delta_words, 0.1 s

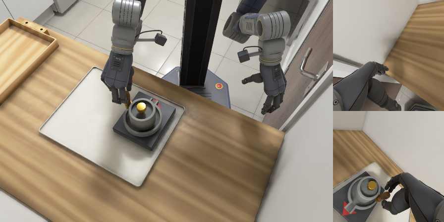R -119 684 456, 1 100 0, -30 0 -95, 28, tips 15 25 124, 24 68 125, 7 68 125, -10 41 58, -22 40 52. L 287 721 473, -18 97 16, -51 -23 83, 96, tips 15 11 123, 21 -104 125, 4 -104 126, -13 -105 122, -28 -103 103. Base. Camera 834, 1 87 50, 100 -1 0

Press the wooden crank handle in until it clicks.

R down 1 tipaway 0 open 12t500493500i500505501m500506501r500500507l501499505 L right 0 tipaway 0t500499501i500500500m500500500r500500500l500500500 B500500500
